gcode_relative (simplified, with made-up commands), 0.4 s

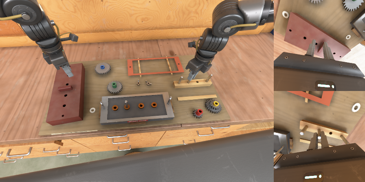R 468 -344 86, 0 0 -100, 42 -91 0, 11. L 544 230 144, 0 0 -100, -94 -35 0, 26. Base. Head -9 57. Camera 120 -11 565, 54 -9 -84, -16 -99 0

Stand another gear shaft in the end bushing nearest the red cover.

T1 G91 G1 X0.5 Y0.5 Z10.3 A0.0 B0.0 C0.0 S0.0
